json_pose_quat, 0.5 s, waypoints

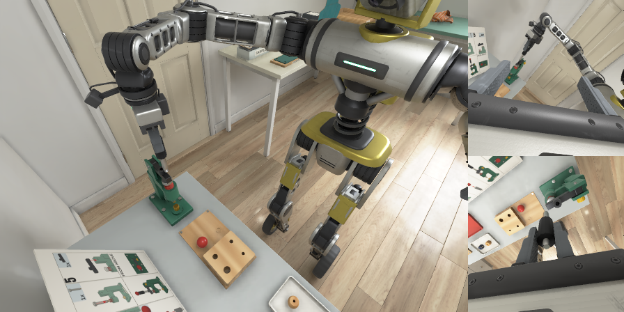R 527 -257 340, 0 0 -100, -31 -95 0, 25. L 359 226 529, 25 -97 -7, -88 -25 41, 110. Camera 684 157 700, -50 -50 -71, -70 71 -1
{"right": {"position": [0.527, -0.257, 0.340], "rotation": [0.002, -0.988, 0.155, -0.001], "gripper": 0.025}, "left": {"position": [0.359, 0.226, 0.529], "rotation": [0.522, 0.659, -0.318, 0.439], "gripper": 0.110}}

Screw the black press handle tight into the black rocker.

{"right": {"position": [0.527, -0.289, 0.324], "gripper": 0.000}}
